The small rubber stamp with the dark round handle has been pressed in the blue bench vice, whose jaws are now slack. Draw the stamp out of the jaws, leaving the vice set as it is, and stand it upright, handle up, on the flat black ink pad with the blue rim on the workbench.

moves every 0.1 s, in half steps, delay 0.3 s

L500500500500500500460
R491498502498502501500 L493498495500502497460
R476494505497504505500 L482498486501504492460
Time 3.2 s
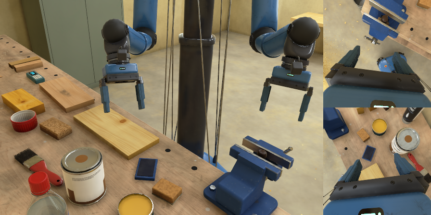C530 R471611440513583445410487459094e480590545 L582612435485596475415500552094e592585525

R451490511496508511500 L464496471501508483500
R427486516493512517500 L443496457500512476500
R408482520490514519500 L431496446501514470466
R399480522492516521500 L427498441502516469500
R397478522490516522500 L437506446502516469500
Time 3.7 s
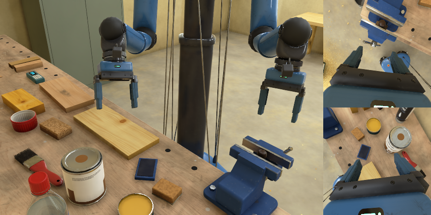C530 R461608442503581442409478465094e480590548 L575611429495597476418510557066e587582518

R397478522489516523500 L458518455501516470500
R401478523490516522500 L481526469499514474500
R408478522492516521500 L498524483498510483500
R428480518492512518500 L506516495499504490500
R450486512495508512500 L504506499
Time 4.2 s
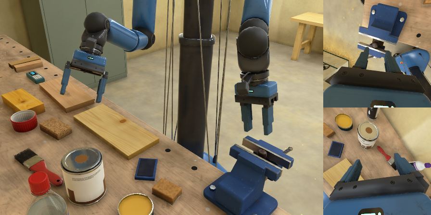C530 R433603448479574436411458481094e478591552 L561615416519595477433530568046e574571505

R471492507498506507500
R489498502
hold
hold
L501502502
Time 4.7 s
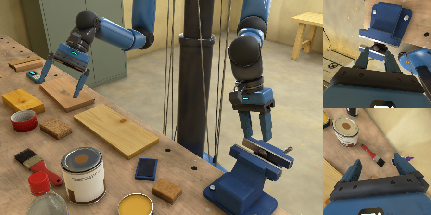C530 R420600451467568435415449489094e477591553 L561617415523594476436533569046e573571504

R501498502 L504514499
L509528495
L511536491
L511540491500502503500
L509538492
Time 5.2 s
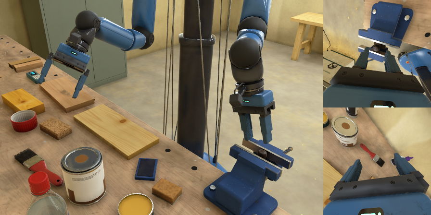C530 R420600451467568435415449489094e477591553 L562620415523594476436533569046e574571504

L509534492500500500500
L509530492
L506526495
L503514497
hold
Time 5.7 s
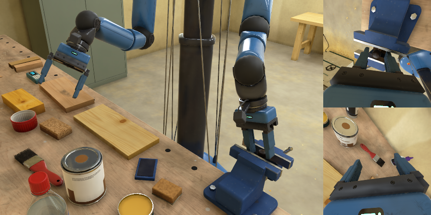C530 R420600451467569435415449489094e477591553 L565630412522595476436532570046e575569502

L500500500
hold
L500498500500500500470
hold
hold
hold
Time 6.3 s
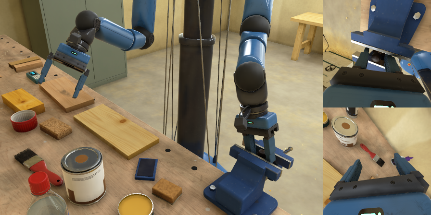C530 R420600451467569435415449489094e477591553 L565632412522595476436532570046e575569502

hold
hold
L500498500
L499486498
L496472498
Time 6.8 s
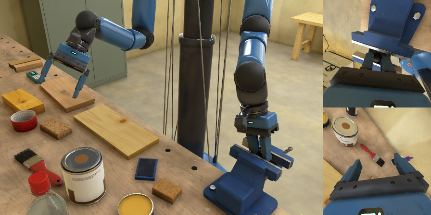C530 R420600451467569435415449489094e477591553 L565632411522595476436532570024e575569502

L497454500500500500490
L500438500
L500428500
L498426501500502500500
L489426502500512500500
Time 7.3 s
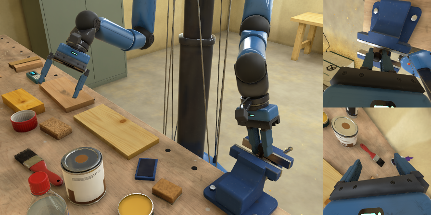C530 R420600451467569435415449489094e477591553 L565623411522595476436533570024e575569502

L476432505500522500500
L444458512500526500500
L415486519502526499500
L399500522502526499500
L398506523500526500500
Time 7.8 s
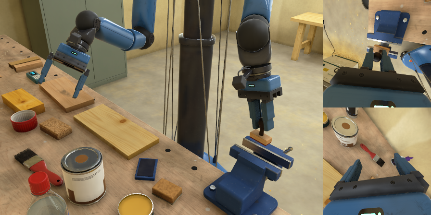C530 R421600451467569435415449489094e477591553 L558605412518595473446533578024e573569502

L398508523498526501500
L399508522498528501500
L401510523500528500500
L401512523501526502500
L399512525501526502500
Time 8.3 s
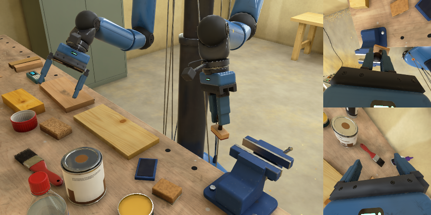C530 R420600451467569435415449489094e477591553 L530607418511594469468533589024e562567505

L398510523498526501500
L399510522498526501500
L401512523500526500500
L408514522500524500500
L419516520501520502500
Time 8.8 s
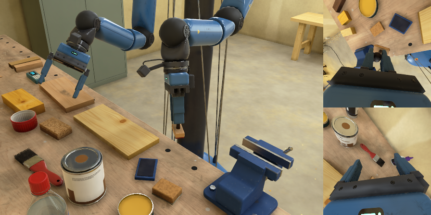C530 R420600451467569435415449489094e477591553 L503610424503594467491533594024e550561506

L448516514500516503500
L476512505498514501500
L493508501
hold
hold
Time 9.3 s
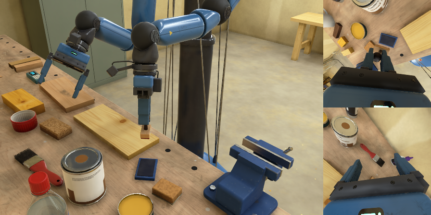C530 R420600451467569435415449489094e477591553 L485614429497594467508533594024e541554506

L501498502
hold
hold
R500500500 L500500500
R500508500e501508502 L500508500e500508500
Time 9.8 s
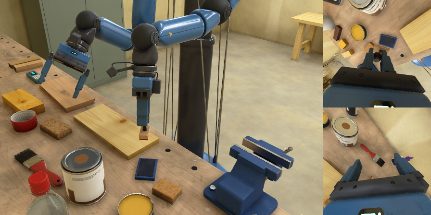C530 R420600451467569435415449489094e477591553 L485615429497594467509533594024e541554506

R500522500e501524502 L500522500e500522500
R500538500e501536502 L501538502e500536500
R500548500e503540503 L500548500e502540499
R500546500e503542503 L500548500e500540497
R500542500e503542503 L500542500e500540497
R501538502e501540502 L500538500e500540500
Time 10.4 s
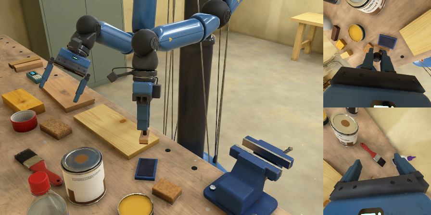C530 R420606451467569435415449489094e478597553 L485621429497594467509533594024e541560506

R501538502e501540502 L501538502e500540500
R500538500e500540500 L501536502e500540500
R500538500e500540500 L500538500e500540500
R500536500e500540500 L500536500e500540500
R500526500e497540497 L500526500e500540500
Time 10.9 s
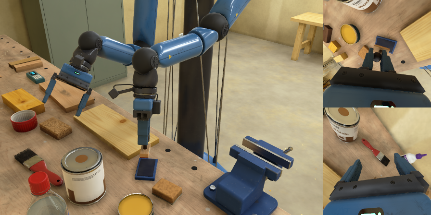C530 R420618451467568435415449489094e478608553 L485633429497594467509533594024e541571506

Le500524500
hold
hold
hold
hold
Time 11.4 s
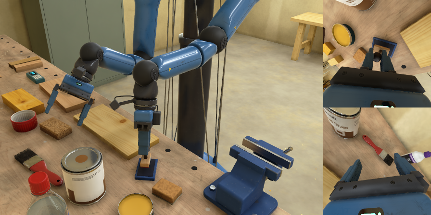C530 R420625451467568435415449489094e477616552 L484640429497594467509533594024e541579506

L500512500
L500524500
L500524500
L500518500
L501510502
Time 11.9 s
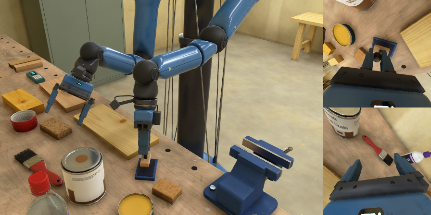C530 R420625451467569435415449489094e477616553 L485641429497594467509533594024e541578506

hold
hold
L500504500502500499532
hold
hold
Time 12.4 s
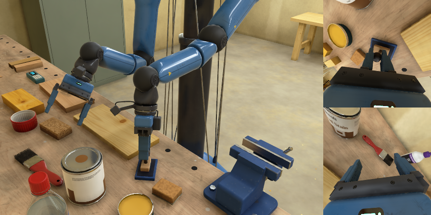C530 R420625451467568435415449489094e477616553 L485644429497594467509533594024e541578506

hold
L500498500
hold
L501490504
L501476507
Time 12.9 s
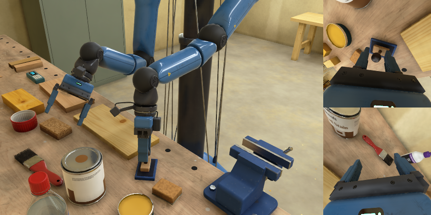C530 R420625451467569435415449489094e477616553 L485645429497595468509532594056e540577505

L501462513497502503500
L503454516495502507500
L505454514491504514500
L506456510483506520500
L509458508480508526500
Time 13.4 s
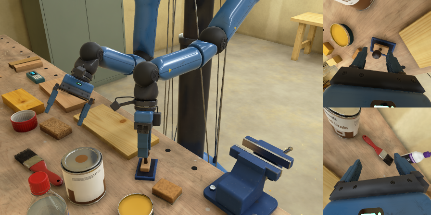C530 R420625451467569435415449489094e477616553 L485639431495594466509534594056e543584509

L509458508477508528500
L509458508477508528500
L511456509477510528500
L508458509477510528500
L508460509478508527500
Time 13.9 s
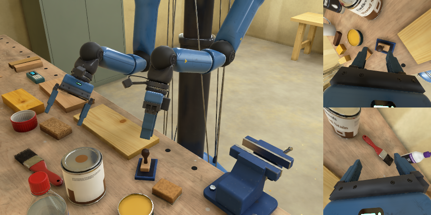C530 R420625451467569435415449489094e477616553 L487627434473584452506551586056e556599520

L507466508482506521500
L505474506486504515500
L503486503492502509500
L500494500
hold
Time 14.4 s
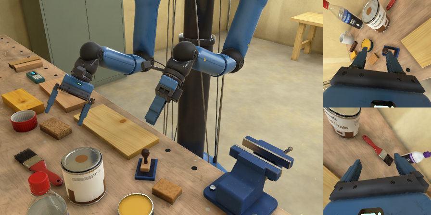C530 R420625451467569435415449489094e477616553 L489616436452565440498567574056e566607528

L500500500
hold
hold
hold
hold
